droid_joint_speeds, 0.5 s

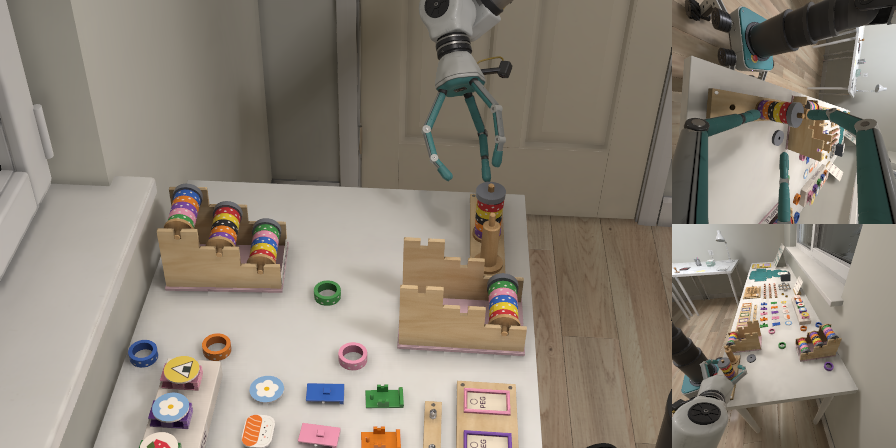R joints 66 100 -105 94 -31 72 83, 299 -393 115, -1 81 -59, 53 51 68, 82, tips 0 -48 199, 41 23 199, -41 24 200. Torso joints 324. Base. Camera 712 891 1115, -10 -76 -64, -99 15 -2

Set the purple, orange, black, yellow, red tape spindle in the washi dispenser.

[-0.28, -0.36, -0.19, -0.46, 0.62, 0.40, 0.61, 0.53, 0.000, 0.000, 0.000, 0.000, 0.000, 0.000, 0.000, 0.000, 0.000, 0.000, 0.000, 0.000, 0.000]
